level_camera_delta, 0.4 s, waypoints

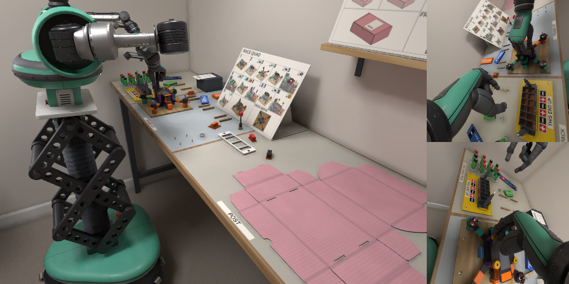R -280 402 1315, 1 100 0, -2 0 100, 5, tips 12 37 123, 24 58 125, 6 55 124, -9 40 58, -21 40 53. L -361 308 1522, 1 100 0, -92 1 39, 21, tips 15 -22 125, 16 -72 125, 6 -44 75, -10 -40 66, -21 -39 60. Base. Camera 494, 0 47 88, 100 1 0

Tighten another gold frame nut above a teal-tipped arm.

R499499501500504499495t509515495i497490497m499495498r499502498l500501498 L500500500500500500499t500500500i500501500m499500501r500500500l500500500 B500500500
